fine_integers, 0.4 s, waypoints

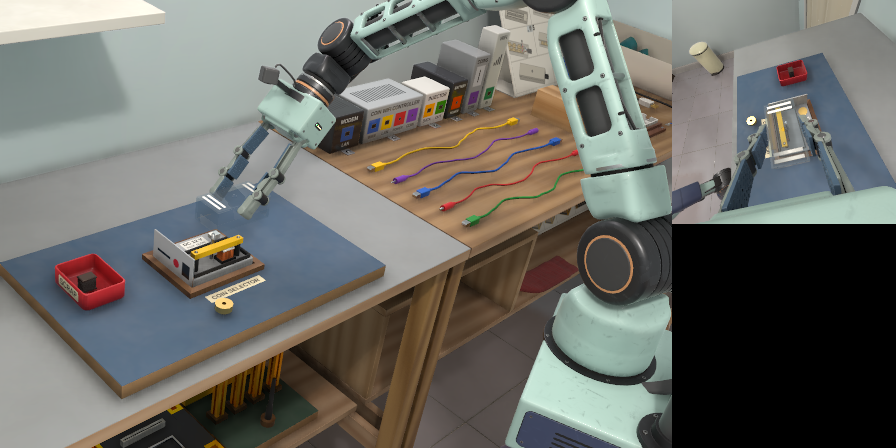R 588 6 144, 24 63 -74, 94 -34 1, 52. Camera 83 977 757, 29 -81 -50, -90 -41 15
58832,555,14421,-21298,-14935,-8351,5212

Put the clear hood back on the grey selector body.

60018,3689,12509,-21301,-14903,-8415,4742
